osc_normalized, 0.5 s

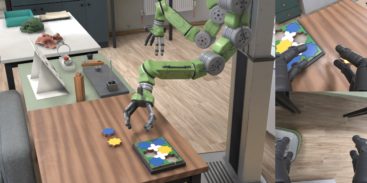R 334 -381 129, 19 -8 -98, 27 -95 13, 126, tips 18 -74 147, 18 74 147, -18 74 147, -18 -74 147. L 557 466 87, 32 67 -67, 90 -43 0, 58, tips 18 37 147, 18 -37 146, -18 -37 147, -18 37 147. Base. Camera 729 1825 852, -12 -90 -41, -99 14 -3

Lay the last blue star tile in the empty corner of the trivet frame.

[0.000, 0.000, 0.000, 0.000, 0.000, 0.000, -1.00, 0.000, 0.000, 0.000, 0.000, 0.000, 0.000, 0.000, 0.000, 0.000, 0.000, 0.000, 0.000, 0.514, -0.422, -0.030, 0.031, -0.018, -0.558, 0.07, 0.000, 0.000, 0.000, 0.000, 0.000, 0.000, 0.000, 0.000, 0.000, 0.000, 0.000, 0.000, 0.000, 0.000, 0.000]
